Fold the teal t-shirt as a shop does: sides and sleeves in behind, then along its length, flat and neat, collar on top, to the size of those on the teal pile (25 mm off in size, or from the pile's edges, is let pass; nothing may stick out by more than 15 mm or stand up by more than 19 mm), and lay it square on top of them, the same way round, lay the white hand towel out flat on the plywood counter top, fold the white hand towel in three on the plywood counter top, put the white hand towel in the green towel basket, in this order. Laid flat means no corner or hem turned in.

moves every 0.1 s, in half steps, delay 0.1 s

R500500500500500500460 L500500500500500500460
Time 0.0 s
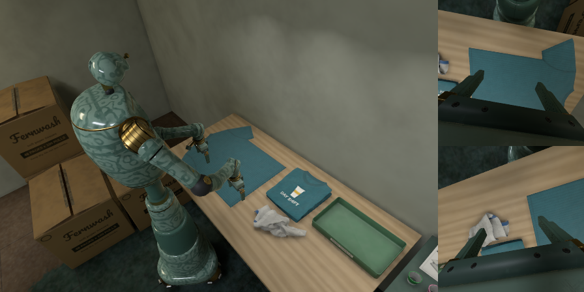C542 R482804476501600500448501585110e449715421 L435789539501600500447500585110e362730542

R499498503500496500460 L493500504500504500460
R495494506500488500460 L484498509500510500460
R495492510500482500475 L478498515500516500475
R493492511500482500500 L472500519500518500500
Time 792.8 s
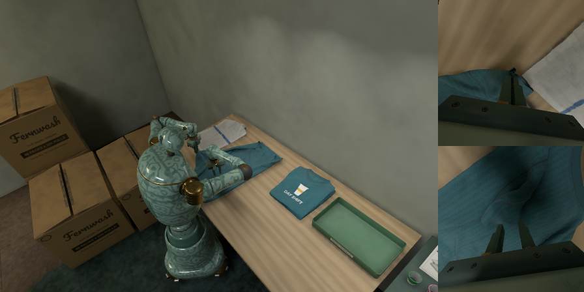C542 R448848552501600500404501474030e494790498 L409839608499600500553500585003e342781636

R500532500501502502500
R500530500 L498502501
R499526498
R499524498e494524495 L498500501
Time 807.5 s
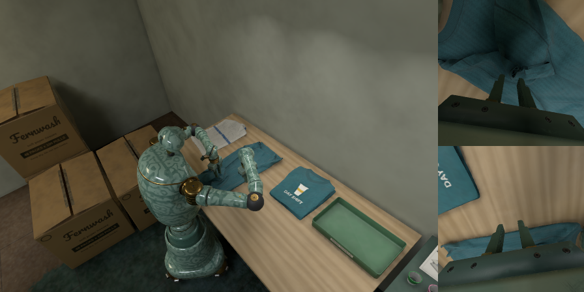C542 R500821510501600500415500447030e503777439 L450843547505599491553504584027e413794615

hold
L506490519500492500500
L511480543500484500500
L513474557501480497500
L515474562501478497500
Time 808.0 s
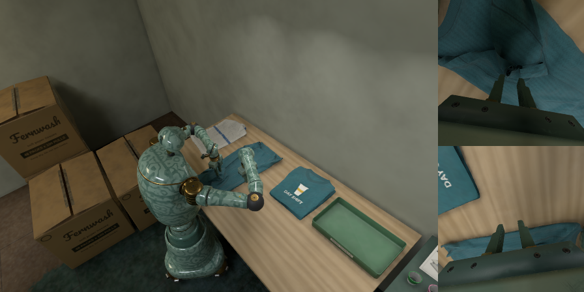C542 R500821510501600500415500447030e503777439 L451840553506599492547504588027e409790620

L521476567502474499500
L525478574502470499500
L528482577504468499500
L533486580504468499500e476490518
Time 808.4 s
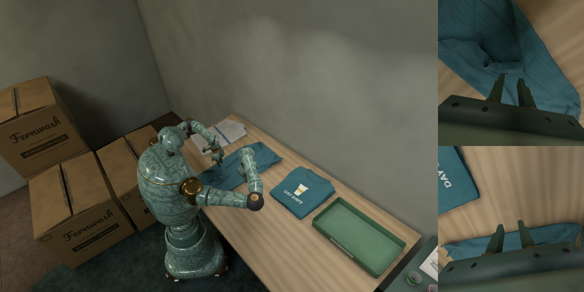C542 R500821510501600500415500447030e503777439 L456835569509599495527503596027e402785626

L537488581504466499500e483494512
L541494577504464499500
L545498576503466495500
L547504571504468492500
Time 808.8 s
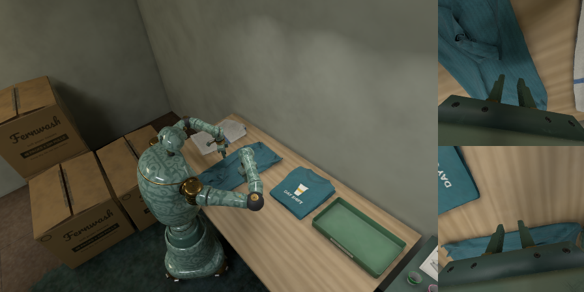C542 R500821510501600500415500447030e503777439 L465833586511599499501501600027e399784628

L548512569504468492500
L549520562503470491500
L549526556503474491500
L548530552503476491500
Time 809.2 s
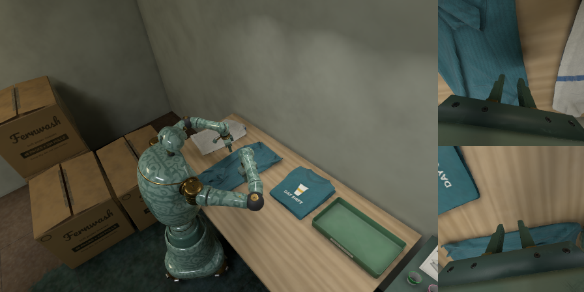C542 R500821510501600500415500447030e503777439 L476837601516599504478500597027e401786626

L546532547503478491500
L542532539503480491500
L537532532504482492500
L531528526502484493500
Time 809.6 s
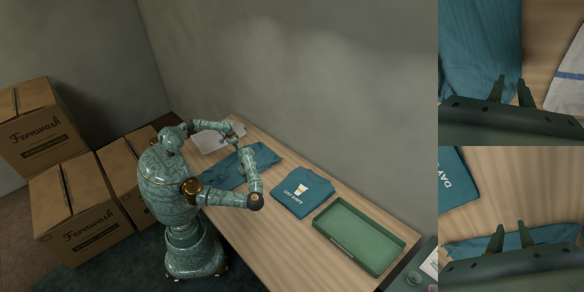C542 R500821510501600500415500447030e503777439 L486844611520598508461500592027e405791623

L519516513
L507504502501498497500
hold
hold
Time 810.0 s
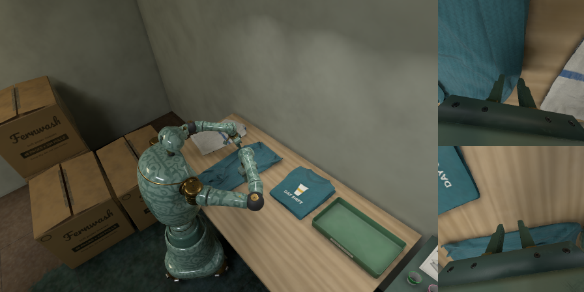C542 R500821510501600500415500447030e503777439 L489847614522597510456500590027e406792622

L499500498
hold
L499506498
L499518496
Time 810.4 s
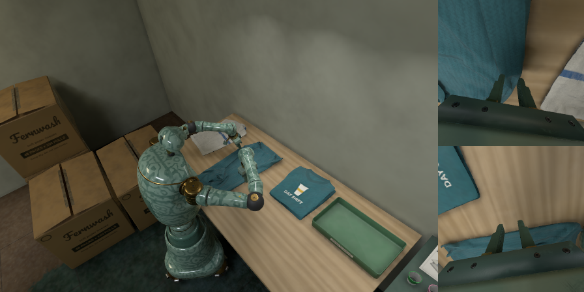C542 R500821510501600500415500447030e503777439 L489847614522597510456500590027e406792622

L501530496
L501538496
L501538496
L501534496
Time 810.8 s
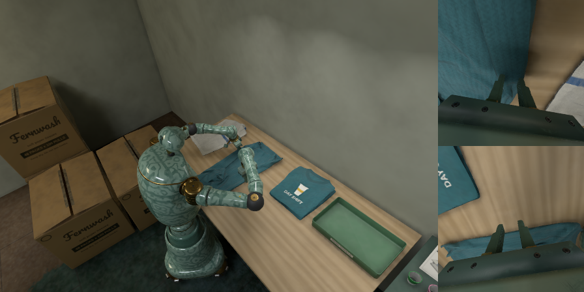C542 R500821510501600500415500447030e503777439 L490855613522597510456500590027e407796620

L501524496500502500497
hold
hold
hold
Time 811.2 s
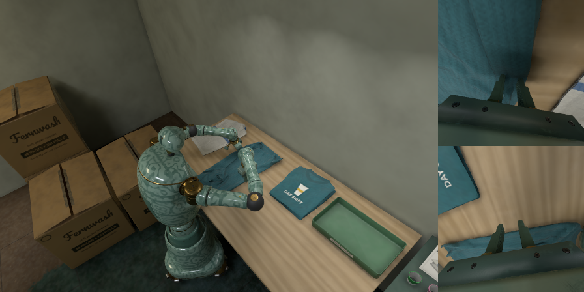C542 R500821510501600500415500447030e503777439 L490858613522597510457500590025e407798619

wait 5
L497502499500500500497
hold
L500502500500500500497
hold
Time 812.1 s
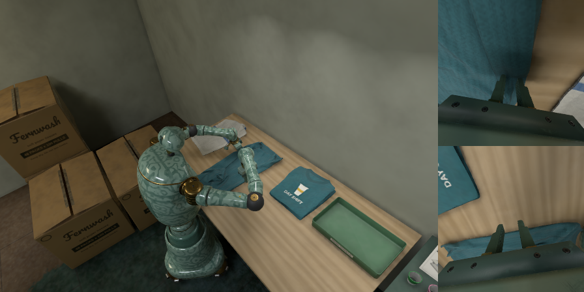C542 R500821510501600500415500447030e503777439 L490858613522597510457500590020e407798619

L498502501500500500497
hold
L498502501500500500497
hold
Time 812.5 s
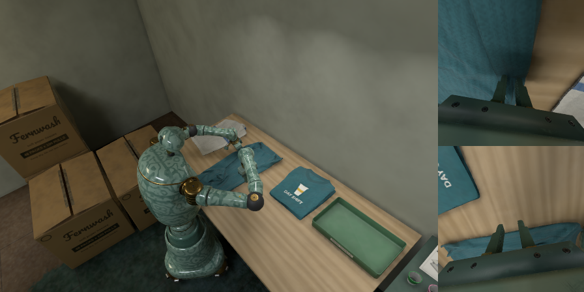C542 R500821510501600500415500447030e503777439 L490858613522597510457500590016e407798619

L500504500501500502497
hold
L497502499500500500497
hold
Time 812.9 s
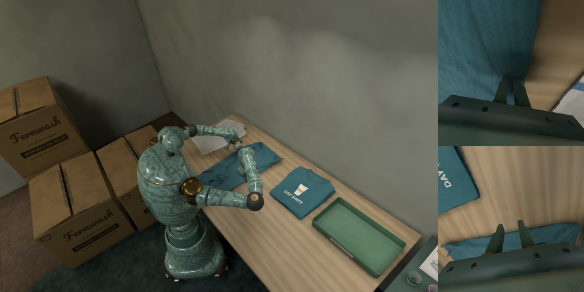C542 R500821510501600500415500447030e503777439 L490858613522597511457500590011e407798619

L498504501500500500497
hold
L498502501500500500497
hold
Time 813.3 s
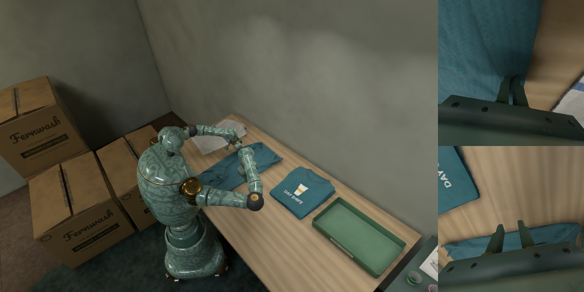C542 R500821510501600500415500447030e503777439 L490858613522597511457500590004e407798619

hold
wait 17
L500492500
L503480497501498502500
L506474492
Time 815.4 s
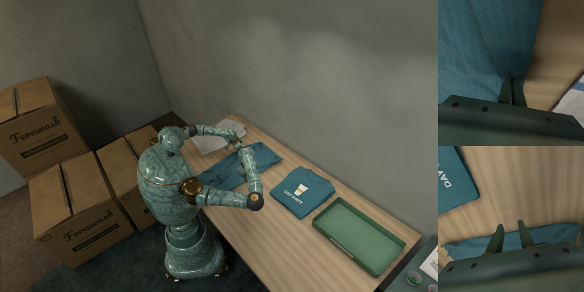C542 R500821510501600500415500447030e503777439 L490857613522597511457500590004e407797619

L510472486500498500500
L516476478499492498500
L524482470503484495500
L528488462505482494500
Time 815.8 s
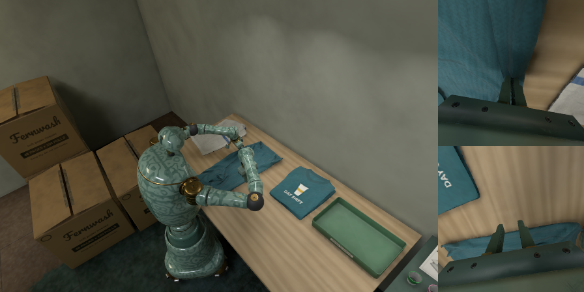C542 R500821510501600500415500447030e503777439 L493851609522597512452500588004e411794617

L527494460503484495500
L523506468503490495500
L518520476501496497500
L512528484
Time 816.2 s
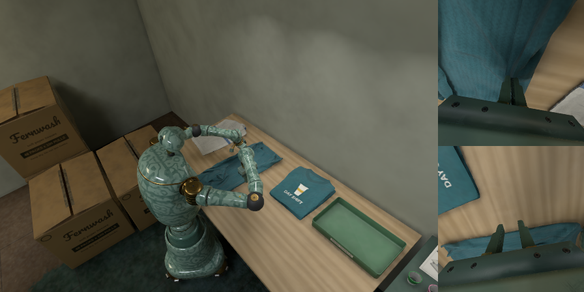C542 R500821510501600500415500447030e503777439 L499852601524596516444500583004e417795611

L509526489
L505514494
hold
hold
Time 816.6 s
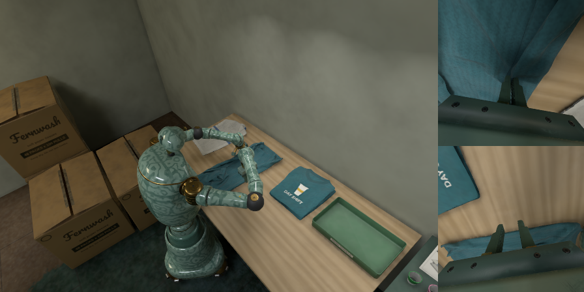C542 R500821510501600500415500447030e503777439 L501856599524596516444500583004e418797609

hold
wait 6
L499502503500500500532
L497504505
L495502506
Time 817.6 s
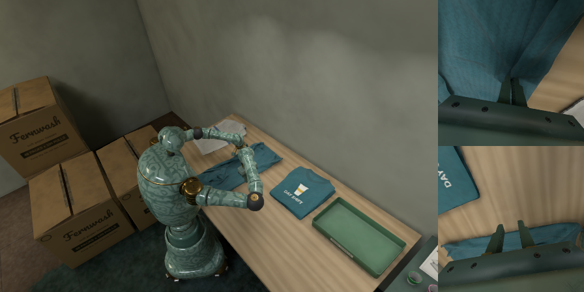C542 R500821510501600500415500447030e503777439 L501857600524596516444500583032e418797609

hold
L498498501
hold
L499498503
L497494503
